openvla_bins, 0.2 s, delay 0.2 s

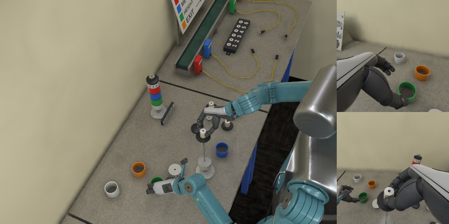R 137 75 1500, -34 83 45, -67 -55 50, 16, tips 15 31 124, 20 64 125, 4 61 126. L -34 291 1605, -13 3 99, 93 -33 14, 70, tips 15 -4 124, 21 -89 126, 4 -89 125. Base. Camera 1554, -10 -60 -79

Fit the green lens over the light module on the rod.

128 129 129 131 130 126 5 128 128 128 128 128 128 128 128 128 127 131 134 128 128 128 186 128 128 128 128 128 128 128 128 128 128 128 128
